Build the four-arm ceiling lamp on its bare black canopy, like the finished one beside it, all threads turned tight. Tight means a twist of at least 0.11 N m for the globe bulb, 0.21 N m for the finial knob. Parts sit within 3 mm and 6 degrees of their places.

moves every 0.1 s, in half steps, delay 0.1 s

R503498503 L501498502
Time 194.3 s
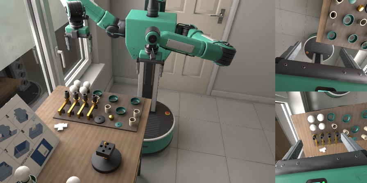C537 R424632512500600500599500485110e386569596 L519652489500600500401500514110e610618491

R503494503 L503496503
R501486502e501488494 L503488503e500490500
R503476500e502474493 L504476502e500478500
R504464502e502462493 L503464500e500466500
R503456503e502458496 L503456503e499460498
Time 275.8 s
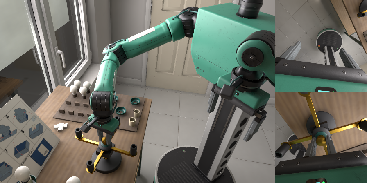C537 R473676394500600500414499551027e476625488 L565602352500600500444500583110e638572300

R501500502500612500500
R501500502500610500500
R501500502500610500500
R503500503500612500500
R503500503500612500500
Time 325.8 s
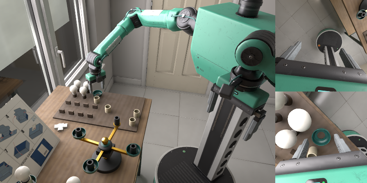C537 R442699509500600500573500568072e498605574 L565602352500600500444500583110e638572300

hold
hold
R503510497
R505522496
R505528496
R503526500
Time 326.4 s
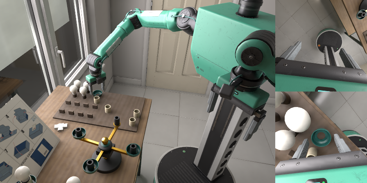C537 R443702509500600500573500568072e498606574 L565602352500600500444500583110e638572300

R503518500
R503508500
hold
hold
R503498500500500500481
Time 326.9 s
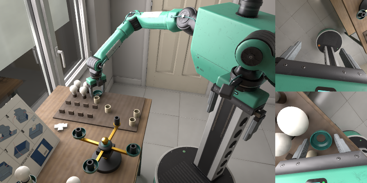C537 R443706509500600500573500568072e498608573 L565602352500600500444500583110e638572300

hold
hold
hold
R502494499
R502470499500500500495
R504444492
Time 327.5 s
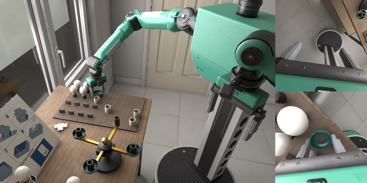C537 R443705509500600500573500568057e498608573 L565602352500600500444500583110e638572300

R516426472
R527422447
R534426431
R538436420
R541446415e476516471
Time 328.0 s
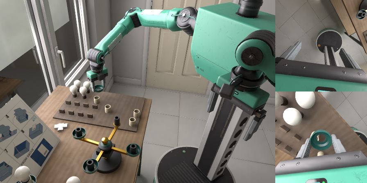C537 R448687497499600501573500568057e497604573 L565602352500600500444500583110e638572300

R542450412499502498500
R543454411
R546456408
R545460406
R545462406
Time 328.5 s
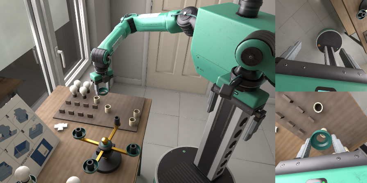C537 R459674474500600500574500568057e490610564 L565602352500600500444500583110e638572300

R545466406
R547468405
R547470405e465530413
R547472405
R547476405
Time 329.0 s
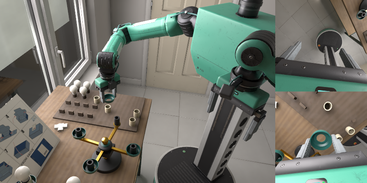C537 R471666449499600501574500568057e482620544 L565602352500600500444500583110e638572300

R547480405499500498500
R543488411
R539498419
R528512446
R514520473
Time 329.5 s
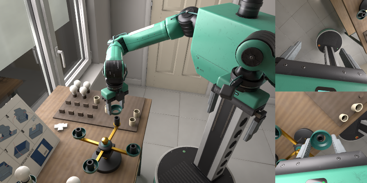C537 R481663425500600501574500568057e476627519 L565602352500600500444500583110e638572300

R506516492
hold
hold
hold
hold
hold
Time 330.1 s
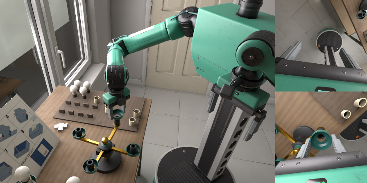C537 R482666423500600500574500568057e477629515 L565602352500600500444500583110e638572300

R501500504
hold
hold
R500498503
hold
hold
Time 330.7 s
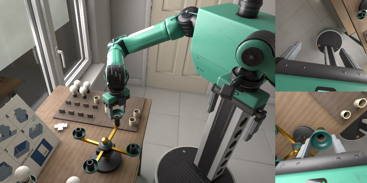C537 R482666424500600500574500568057e477629516 L565602352500600500444500583110e638572300

R501502502
R501508502
R501514502
R501516502
R501524502
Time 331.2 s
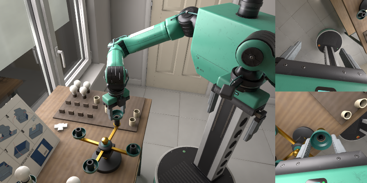C537 R482668424500600500574500568057e477629516 L565602352500600500444500583110e638572300

R501532502
R503536503
R501534504
R500524503
R501514502
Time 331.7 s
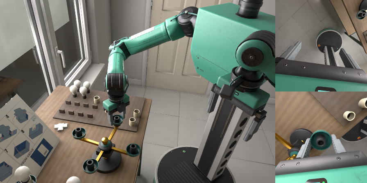C537 R482676424500600500574500568057e479632517 L565602352500600500444500583110e638572300

hold
hold
hold
R500500503500500500511
hold
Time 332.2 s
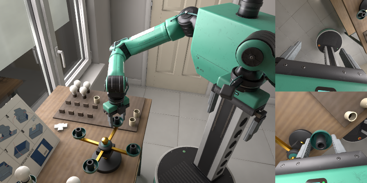C537 R482678423500600500574500568057e480633517 L565602352500600500444500583110e638572300

hold
hold
R503482503
R503456503
R511440514500500500478
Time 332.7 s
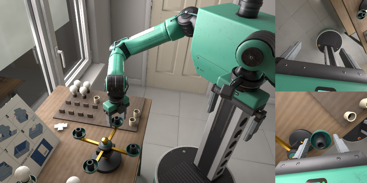C537 R482676424500600500574500568068e479633517 L565602352500600500444500583110e638572300

R525440534
R542460558
R555486579e510486569
R558522587500502500500
R553554578
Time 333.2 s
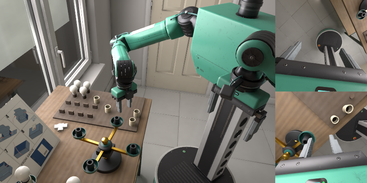C537 R491667437500600500574500567046e479628526 L565602352500600500444500583110e638572300

R542582561
R530598543
R519596526
R509582514
R504554505
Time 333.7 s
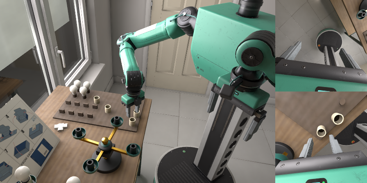C537 R499689449500600500574500567046e487633542 L565602352500600500444500583110e638572300

R501524502
hold
hold
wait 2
R501510502
R501522502
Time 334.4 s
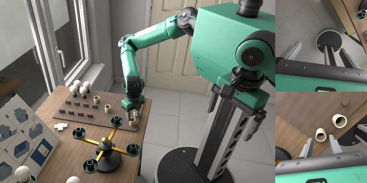C537 R499695449500600500574500567046e489635542 L565602352500600500444500583110e638572300

R501530502
R501528502
R501520502e499502496
R501510502
hold
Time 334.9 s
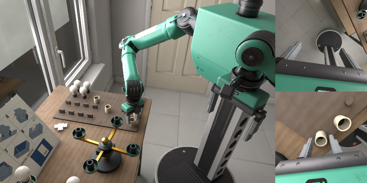C537 R499701449500600500574500567046e490637542 L565602352500600500444500583110e638572300

hold
R501498502500498500482
hold
hold
hold
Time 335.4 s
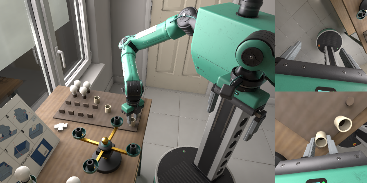C537 R499702449500600500574500567032e490637542 L565602352500600500444500583110e638572300

R501494502500500500495
R503468500
R502438499
R497412497
R496400493
R491396479500502500500
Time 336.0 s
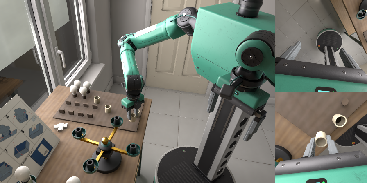C537 R499690449500600500574500567032e488634542 L565602352500600500444500583110e638572300

R485402463
R479412445e464482431
R471424430
R467436418
R466446414
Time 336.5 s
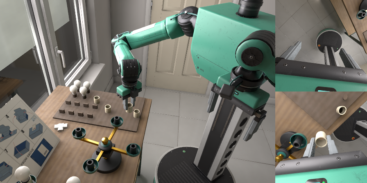C537 R494666438500600500574500567032e480628529 L565602352500600500444500583110e638572300

R463456411e468464407
R461464408e471456410
R457470406
R460476406
R458482405
